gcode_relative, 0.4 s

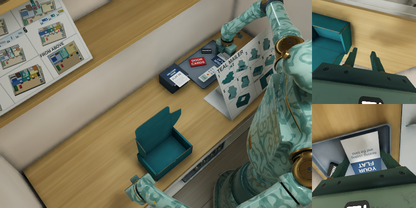R 207 -637 18, -1 0 -100, -72 69 1, 90. L 594 176 124, 23 -43 -87, 75 65 -13, 40. Base. Camera 421 614 1365, 9 -56 -83, -99 -9 -5

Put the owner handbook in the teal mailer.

T1 G91 G1 X-0.6 Y-0.1 Z3.7 A0.0 B0.0 C0.0 S86.8
